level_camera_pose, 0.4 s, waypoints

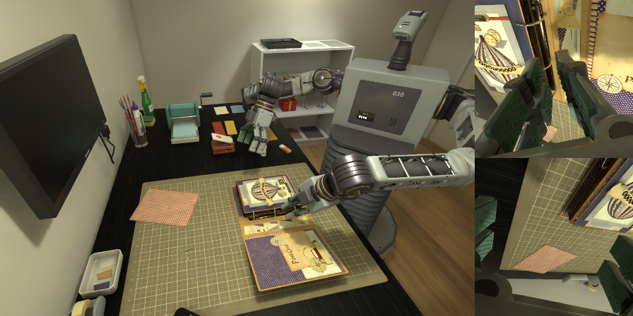R 42 496 746, -34 87 -36, 33 -25 -91, 112. L 164 540 483, -38 86 34, 32 47 -82, 16. Camera 626, 0 59 81, 100 0 0
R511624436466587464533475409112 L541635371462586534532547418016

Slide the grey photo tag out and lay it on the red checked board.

R513623425465590474529484406109
